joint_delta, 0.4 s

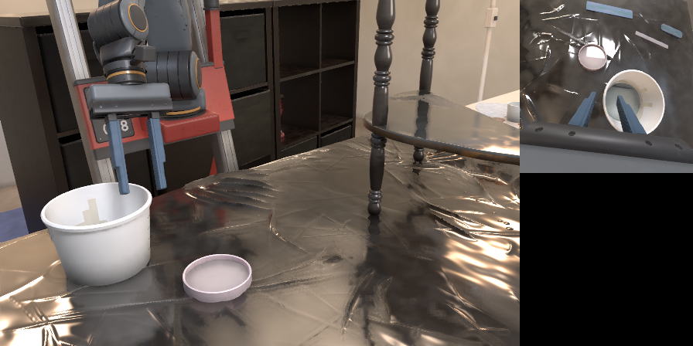R joints 38 2 134 24 21 126, 498 -272 119, 42 -14 -90, -11 -99 11, 50. Torso joints 478. Camera 1188 -525 412, -76 54 -37, 59 80 -4

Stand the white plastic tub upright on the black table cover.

R512409477432613568513
